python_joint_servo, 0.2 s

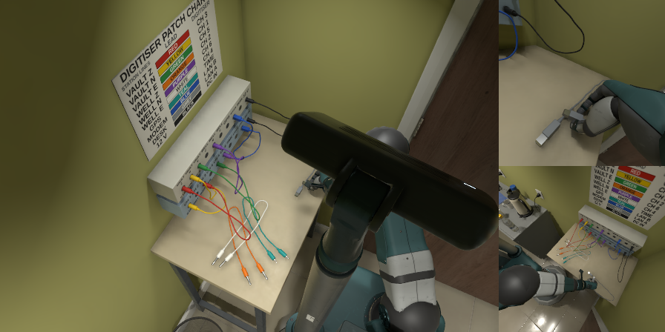R joints -39 49 120 -33 39, 455 361 865, -7 43 -90, 99 15 0, 6, tips 15 32 125, 15 62 126, 6 43 74. Torso joints 713. Base. Camera -248 171 2004, 48 31 -82, 49 -87 -4
arm.servo_j([-0.678, 0.863, 2.094, -0.584, 0.680])
arm.gripper.move(0.006)
arm.move_thumb(0.015, 0.032, 0.125)
arm.move_index(0.015, 0.062, 0.126)
arm.move_middle(0.006, 0.043, 0.074)
torso.move(0.713)
base.move(0.000, 0.000, 0.000)

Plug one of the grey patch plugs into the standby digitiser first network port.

arm.gripper.move(0.000)
arm.move_thumb(0.015, 0.037, 0.125)
arm.move_index(0.016, 0.056, 0.126)
